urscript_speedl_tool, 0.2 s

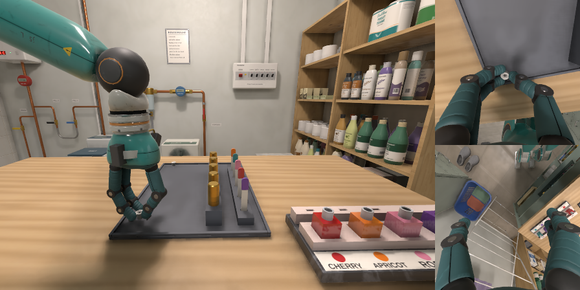R 347 -140 -130, 0 100 0, -70 0 71, 126, tips 0 -75 146, 12 74 147, -12 74 147. L -140 199 299, 0 100 1, 97 0 -24, 4, tips 0 10 146, 12 -11 147, -12 -12 147. Base. Head 45 14. Camera 237, 0 25 97, 100 0 0

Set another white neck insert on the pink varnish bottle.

speedl(in_tool([0.000, 0.000, 0.000, 0.00, 0.00, 0.00]), a=5) # right
rq_move(0) # right
set_thumb([0.000, 0.000, 0.000]) # right
set_index([0.000, 0.000, 0.000]) # right
set_middle([0.000, 0.000, 0.000]) # right
speedl(in_tool([0.000, -0.001, -0.083, 0.00, 0.00, 0.00]), a=5) # left
rq_move(255) # left
set_thumb([0.000, 0.000, 0.000]) # left
set_index([0.000, 0.000, 0.000]) # left
set_middle([0.000, 0.000, 0.000]) # left
set_base([0.000, 0.000, 0.00])
set_head([0.00, 0.00])
